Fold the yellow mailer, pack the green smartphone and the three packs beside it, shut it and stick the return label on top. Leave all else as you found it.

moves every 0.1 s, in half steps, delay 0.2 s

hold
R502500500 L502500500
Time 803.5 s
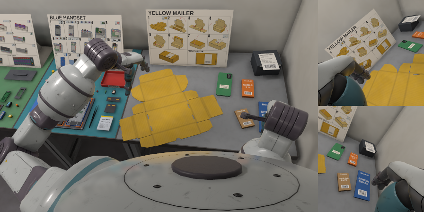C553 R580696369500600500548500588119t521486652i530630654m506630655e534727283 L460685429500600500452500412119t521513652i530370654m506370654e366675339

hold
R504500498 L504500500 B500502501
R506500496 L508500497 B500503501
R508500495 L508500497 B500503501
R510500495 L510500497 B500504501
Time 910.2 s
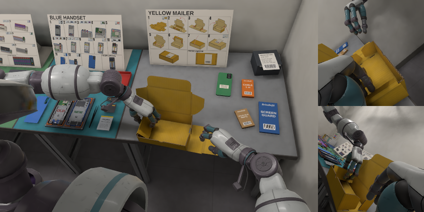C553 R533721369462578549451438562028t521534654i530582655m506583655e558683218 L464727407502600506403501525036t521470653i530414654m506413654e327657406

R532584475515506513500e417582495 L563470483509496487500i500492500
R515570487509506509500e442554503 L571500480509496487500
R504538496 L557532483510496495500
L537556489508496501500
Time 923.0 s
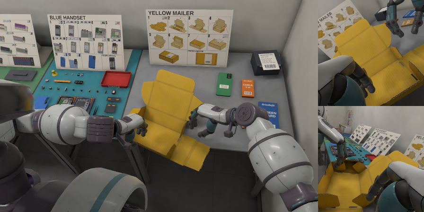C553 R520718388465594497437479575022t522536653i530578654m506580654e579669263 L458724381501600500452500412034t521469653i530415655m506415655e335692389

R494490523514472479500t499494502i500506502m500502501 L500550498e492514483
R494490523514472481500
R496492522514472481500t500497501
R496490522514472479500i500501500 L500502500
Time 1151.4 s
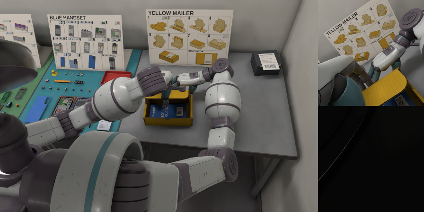C553 R501735447450587502413450504039t521528653i530588655m506588654e533708342 L489705419500600501490501400066t521485653i530398654m506398654e385705388

L500502500i499502501
Lm499501501
L500502500498500500500t500504500i500498500m499497501
L500500498496498500500t500507500i500494500m500493501e497488512
L500498496494498501500i500494500m500492500e491470533
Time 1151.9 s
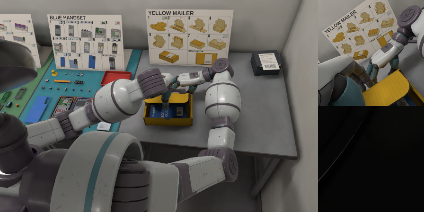C553 R501735447450587502413450504039t521528653i530588655m506588654e533708342 L489705418500600500490500400067t521486653i529398655m505398655e385706388

L502496496494500501500i500495500e482450552
L500498500490500501500t501501500e482446552
L500494502486498501500e491456537
L500494502480498502500i500501499m500501499e498468526
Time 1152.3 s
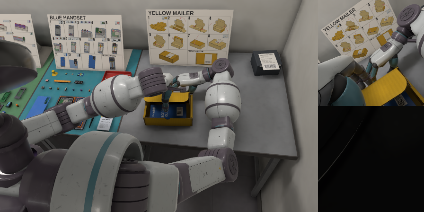C553 R501735447450587502413450504039t521528653i530588655m506588654e533708342 L489704417499600496491496400081t521492653i530390655m505390655e382696397

L501490506476500502500i500502499e500470524
L501490510472500502500i500503500m501502500e502470524
L501488510470500501500i500503500m501502500e504470522
L499490508470500501500t500496500i500502500m501500500e502470520
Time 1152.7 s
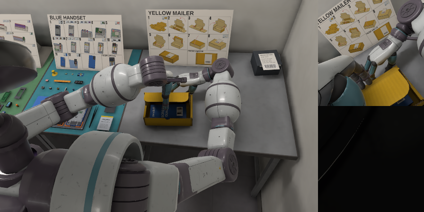C553 R501735447450587502413450504039t521528653i530588655m506588654e533708342 L489703418498598480492479402081t522492653i530390654m506390654e383689403

L499492508474500502500t500495500i500501500e498468522
L501494508482500502500t500499500i500502500e496468520
L501502506490500501500t500495500i500507501m499503500e491476517
L499504506e489482513
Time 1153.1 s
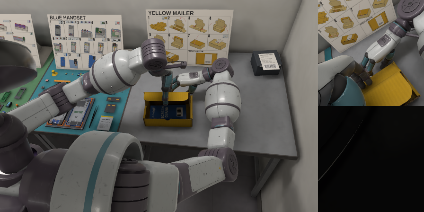C553 R501735447450587502413450504039t521528653i530588655m506588654e533708342 L489700419496592462493462408080t522490653i530391654m506389654e382682408

L498508504e489486511
L499510506t500493500i500504500e489486509
R500500500 L499512506t500492500i500503500m500501500e487486509
L498514504502498500500e487486509
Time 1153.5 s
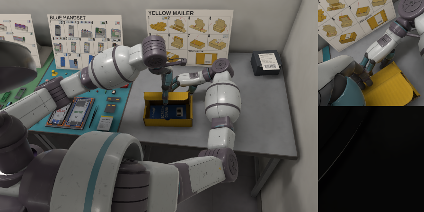C553 R501735447450587502413450504039t521528653i530588655m506588654e533708342 L489701420497592461492461408079t522493653i530395655m506392654e380678410

L498516500506500499500e485486509
L498518496512500499500e481482512
L497522490516500499500e481472516
L497522488520500498500t500488500m500501500e482464520
